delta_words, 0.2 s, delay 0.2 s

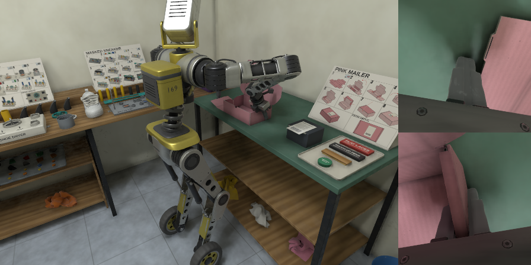R 333 619 1267, 40 88 24, 52 0 -85, 9. L 98 626 1603, 0 100 -1, 52 -1 -86, 0. Base. Camera 642, -3 48 87, 100 6 0

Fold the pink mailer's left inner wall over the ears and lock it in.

R down 11 away 1 tipaway 1 tipright 1 close 3 L right 8 up 13 near 16 tipaway 0 B500500500
